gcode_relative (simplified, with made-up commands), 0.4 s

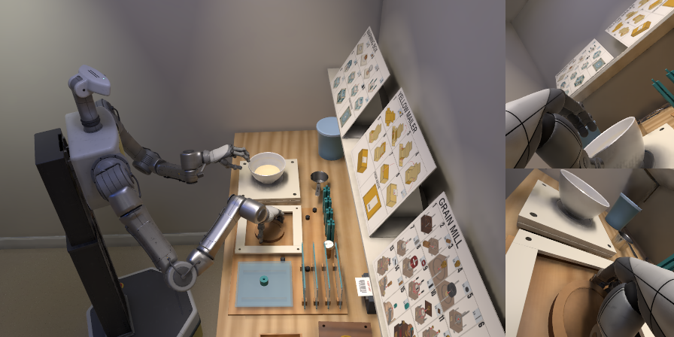R 596 -303 21, 2 1 -100, 80 60 2, 104, tips 8 -20 128, 25 115 134, 6 113 135, -11 111 131. L 605 -1 140, 75 -16 -64, -63 14 -76, 39, tips 14 -23 134, 25 -78 135, 7 -79 135, -11 -44 71. Base. Camera 138 -1576 1432, 24 74 -63, 93 -35 -6

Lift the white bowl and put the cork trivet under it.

T1 G91 G1 X0.0 Y0.0 Z0.0 A0.0 B0.0 C0.0 S100.6
T1 M100 (thumb) -0.1 12.2 3.5
T1 M100 (index) 0.1 -8.4 2.9
T1 M100 (middle) 0.0 -1.9 0.5
T1 M100 (ring) -0.1 -2.4 0.4
T2 G91 G1 X0.0 Y0.0 Z0.0 A0.0 B0.0 C0.0 S39.9
